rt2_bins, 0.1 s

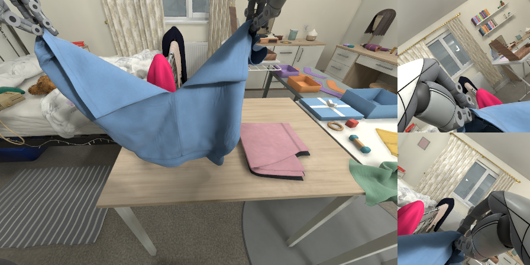R 558 -38 1216, 52 23 -82, 75 34 57, 0, tips 19 51 132, 24 67 134, 5 56 138, -11 57 132. L 463 395 1210, 57 -3 -82, -82 4 -57, 0, tips 17 -43 134, 26 -54 136, 6 -55 135, -11 -51 132. Base. Camera 136 16 1257, 75 13 -65, 16 -99 0

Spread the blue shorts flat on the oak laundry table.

0 138 130 118 126 130 128 255 128 128 128 128 128 128 128 128 128 128 128 128 138 130 118 128 131 128 255 128 128 128 128 128 128 128 128 128 128 128 128 128 128 128
